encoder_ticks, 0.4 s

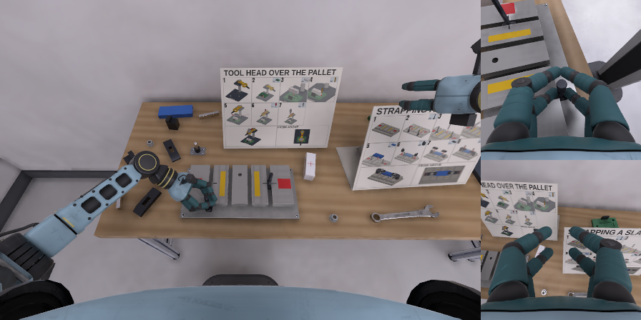R joints -28 71 41 127 66 -62 111, 498 -390 1187, 76 7 -64, 9 -100 0, 24, tips 19 -20 131, 19 20 131, -19 20 131, -19 -20 131. L joints 18 40 -43 89 93 -70 1, 373 97 873, -21 -73 -65, -96 27 1, 0, tips 18 6 131, 19 -7 131, -19 -11 131, -19 12 131. Torso joints 818. Base. Head 0 57. Camera 122 -1 1505, 54 0 -84, 0 -100 0
1732,2853,2512,3496,2796,1341,3317,24,19,-20,131,19,20,131,-19,20,131,-19,-20,131,2251,2499,1557,3055,3109,1248,2058,0,18,6,131,19,-7,131,-19,-11,131,-19,12,131,818,0,0,2048,2048,2699

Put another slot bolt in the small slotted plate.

1732,2854,2511,3495,2796,1342,3317,24,19,-20,131,19,20,131,-19,20,131,-19,-21,131,2273,2481,1555,3023,3108,1237,2050,0,18,5,130,19,-4,129,-19,-6,129,-19,6,129,818,0,0,2048,2047,2699
